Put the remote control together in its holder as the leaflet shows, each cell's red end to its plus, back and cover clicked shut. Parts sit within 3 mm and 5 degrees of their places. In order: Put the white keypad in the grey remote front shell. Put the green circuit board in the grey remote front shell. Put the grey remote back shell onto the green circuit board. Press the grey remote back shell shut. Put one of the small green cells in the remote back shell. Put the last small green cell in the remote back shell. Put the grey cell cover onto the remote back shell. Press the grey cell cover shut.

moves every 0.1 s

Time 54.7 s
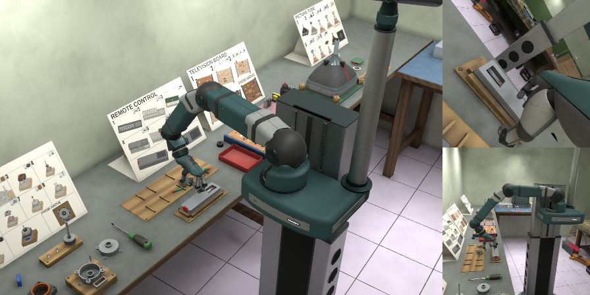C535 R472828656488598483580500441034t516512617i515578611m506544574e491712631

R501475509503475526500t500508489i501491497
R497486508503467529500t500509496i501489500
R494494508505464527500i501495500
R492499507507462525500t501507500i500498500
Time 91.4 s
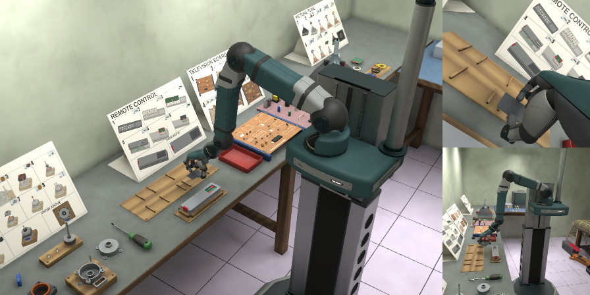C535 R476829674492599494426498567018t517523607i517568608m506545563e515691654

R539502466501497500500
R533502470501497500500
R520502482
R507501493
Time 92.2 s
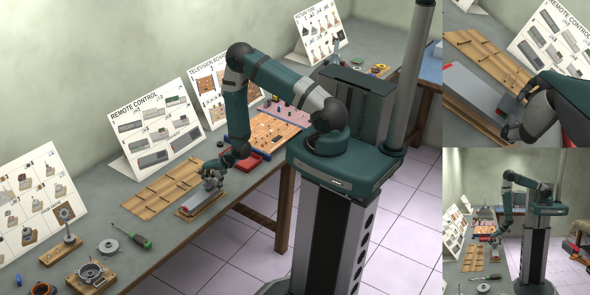C535 R489831663493600494423498564018t517523607i517568608m506545563e514691652

R500514501
R500511500
R500506500
hold
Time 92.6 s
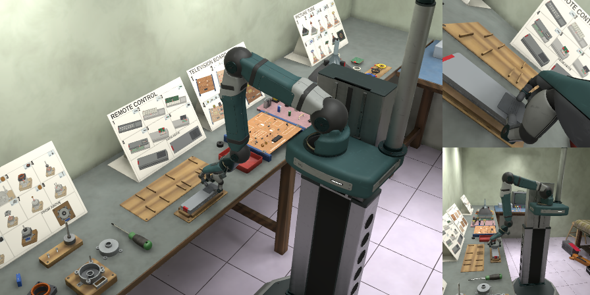C535 R489836663495600493423501564018t517523607i517568608m506545563e513695653

hold
Rt500502499i501496499
Rt500501500i500499500
Rt500499500i500501500
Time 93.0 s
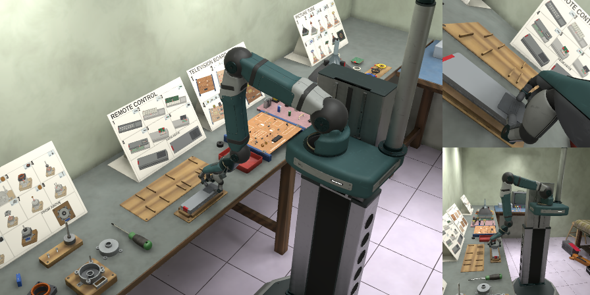C535 R489836663495600493423500564018t517523607i517569608m506545563e513695653

Rt500496500i499503500
Rt500495500i500505500
Ri500504500
Rt500499500i500503500m500499504
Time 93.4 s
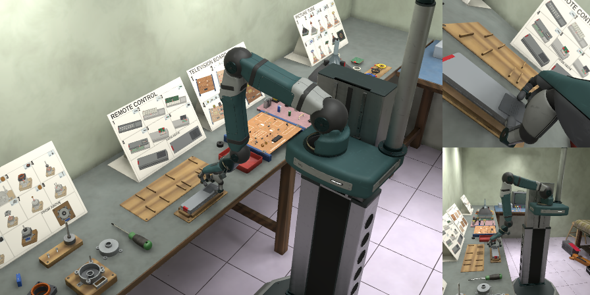C535 R489836663495600493423500564025t517519607i517573608m506545563e513695653

Rm500500506
Rm500500506
Rm500500506
Rm500499505
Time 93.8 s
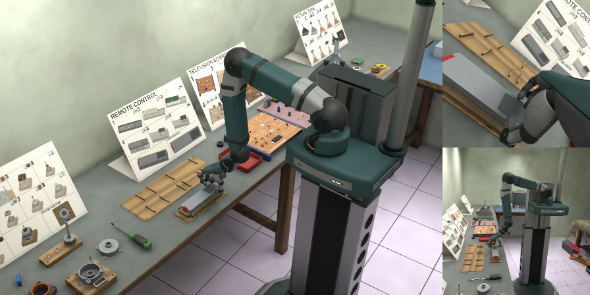C535 R489836663495600493423501564025t517519607i517574608m506544570e513695653

Rm500500504
Rm500500502
R501498500t499495502i499506503
R501489499t499491510i498514515
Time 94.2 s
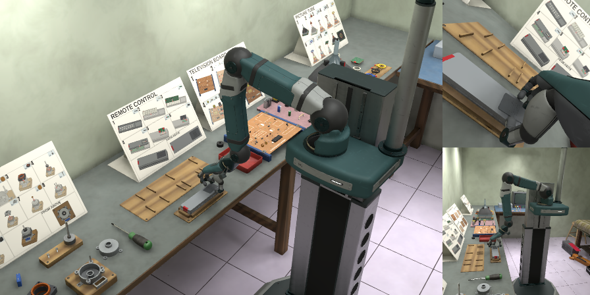C535 R490835663495600493423501564027t516518607i516576609m506544574e513695653

R502481498t499487516i499512516
R508481493t501490513
R515487488500499499500t500495507i500503504
R519492484t501497502
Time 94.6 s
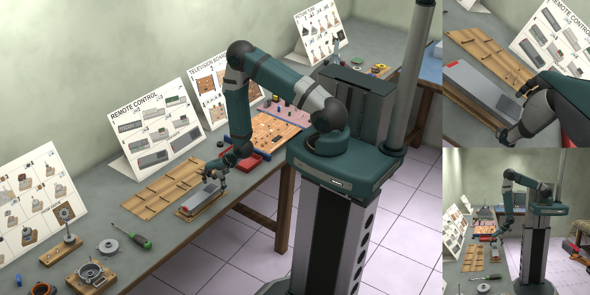C535 R493829660495600493423501563046t516505623i515589625m506543574e515688651

R518494484500499500500t501499501
R512497490t501498500
R504499496t498499500
hold
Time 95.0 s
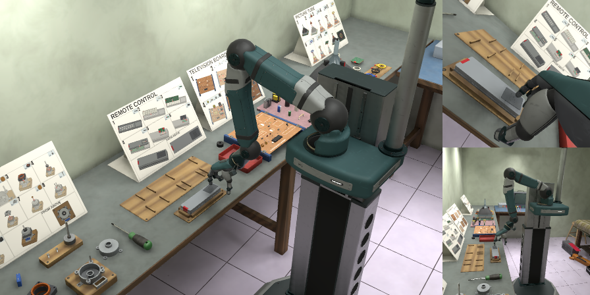C535 R498827656495600493422501563049t517503624i515591626m506543574e515687651

hold
R497501506500501500500
R495502512500502500500
R494502516500503500500
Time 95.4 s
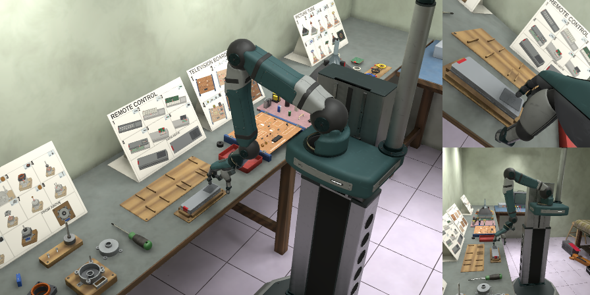C535 R497827658495600493423501564049t515503624i515591626m506543574e515687652

R494502515
R495504512500502500500
R497507508
R500508504
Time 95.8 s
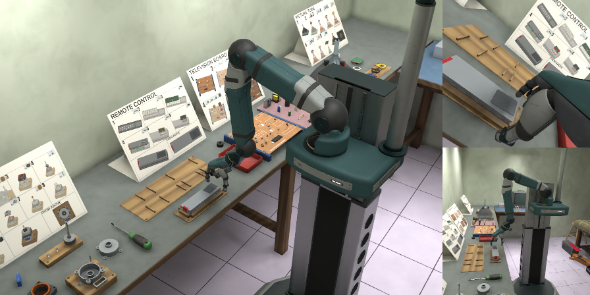C535 R495829663495600493425501566049t515503624i515591626m506543574e516689654

R501506501
R502503499
R503501498
hold
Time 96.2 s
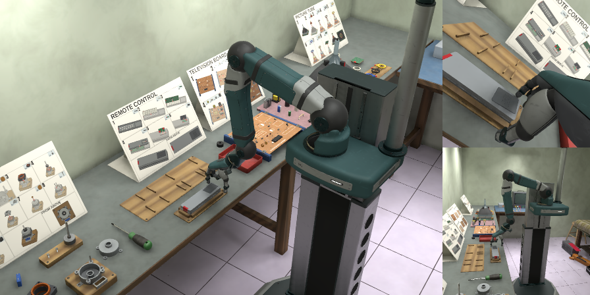C535 R495831663495600493425501566049t515503624i515591626m506543574e516691654

R502500499
hold
hold
hold
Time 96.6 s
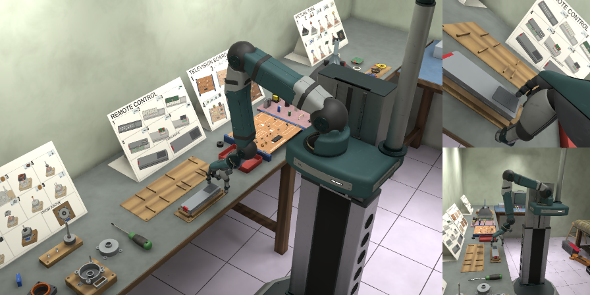C535 R496831663495600493425501566049t515503624i515591626m506543574e516691654

R501500501
hold
R501500500500501500500
R501500500
